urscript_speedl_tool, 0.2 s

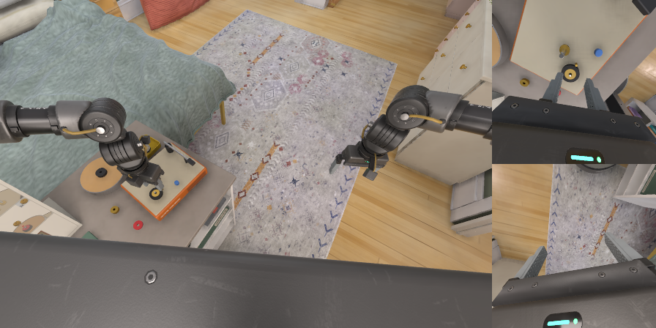R 364 618 338, 1 100 1, -100 1 8, 110. L -291 636 292, 0 100 0, 96 0 -29, 42. Base. Camera 754, 2 86 51, 100 -2 0

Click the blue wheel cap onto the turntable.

speedl(in_tool([0.000, 0.000, 0.000, 0.00, 0.00, 0.00]), a=5) # right
rq_move(0) # right
speedl(in_tool([0.115, 0.094, -0.091, 0.00, 0.00, 0.00]), a=5) # left
rq_move(181) # left
set_base([0.000, 0.000, 0.00])
